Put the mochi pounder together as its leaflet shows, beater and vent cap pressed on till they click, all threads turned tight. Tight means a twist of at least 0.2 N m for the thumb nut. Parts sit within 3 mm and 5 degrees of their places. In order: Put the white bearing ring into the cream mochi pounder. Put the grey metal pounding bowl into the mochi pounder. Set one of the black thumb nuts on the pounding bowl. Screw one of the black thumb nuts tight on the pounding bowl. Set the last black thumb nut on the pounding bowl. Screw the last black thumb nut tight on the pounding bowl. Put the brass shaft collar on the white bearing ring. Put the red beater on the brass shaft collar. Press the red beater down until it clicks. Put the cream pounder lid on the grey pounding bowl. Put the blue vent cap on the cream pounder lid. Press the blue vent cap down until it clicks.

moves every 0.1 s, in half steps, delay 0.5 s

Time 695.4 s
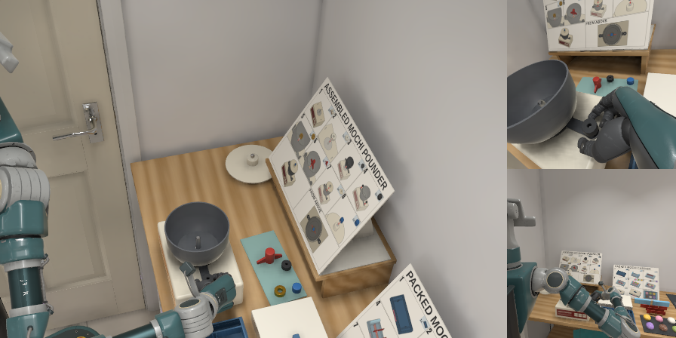C546 R481835481463564567589506545018t516524625i515570626m507544575r490540566l479539560e402799404

R500500500
hold
hold
R497500503t500503500i500497500
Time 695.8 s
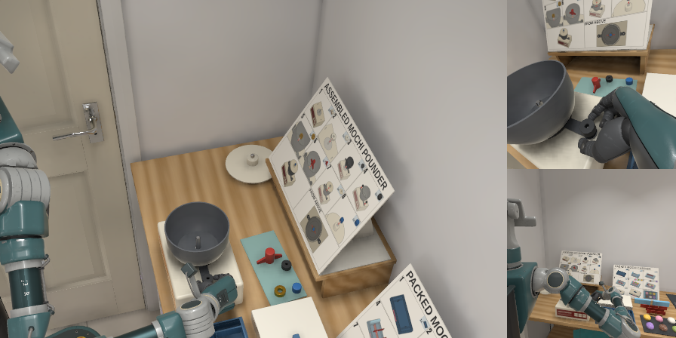C546 R481835481463564567589506544018t515524625i515570625m507544575r490540566l479539560e402799404

R496500505t500506500i500495500
Ri500495500
Rt500505500i500499500
Rt500501499i500497499
Rt501515495i502483495m500500498r500500499l500501498
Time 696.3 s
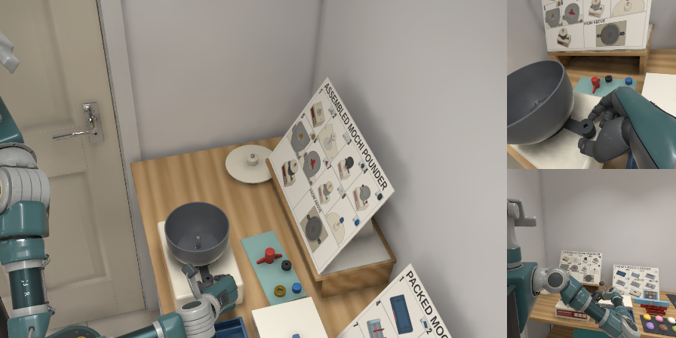C546 R481835480463564567589506544018t515524625i515570625m507544575r490540566l479539560e402799404

Rt503528489i505470488m500500497r500500497l501500497
Rt504537483i507462481m500500497l501500497
R497498500500502500500i507463482m500500497r500500497l501501497
R496498499500516500500t505536483m500500497r500500497l501500497
R494500501500532500500m500500497l500500498
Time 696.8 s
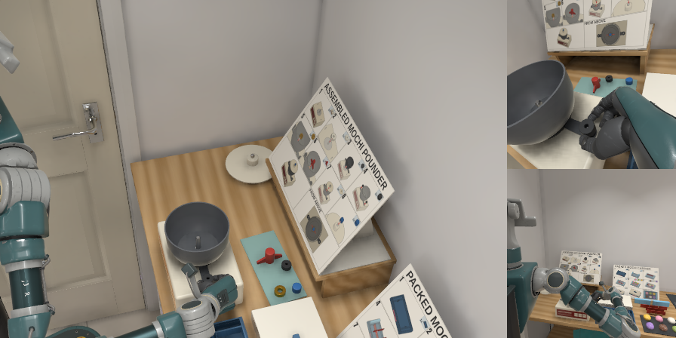C546 R481835481463564567589506544012t515529625i515568626m507544574r490540566l479539560e402799404

R493500499498540499500t506536483m500500497r500500497l500500498
R493500499498542499500
R496502499498542499500m500500497r499500497l500501498
R496502499500540500500
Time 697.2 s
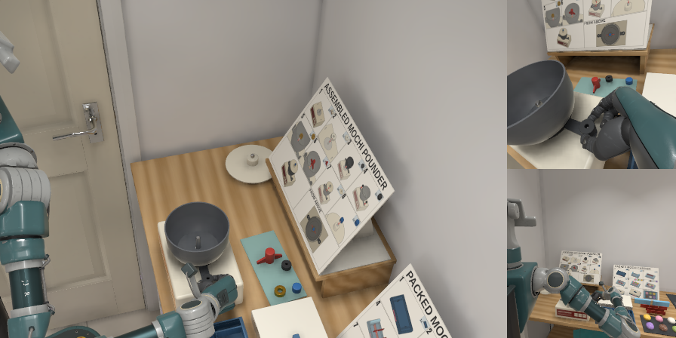C546 R481835481463564568590506543009t514531624i516565625m507544570r491540562l479540556e402799404

R497500500500526500500t508534484i506462481m500500497r500501498l500501498
hold
hold
Rt510534485i507464482m500501499r499501499l500501499
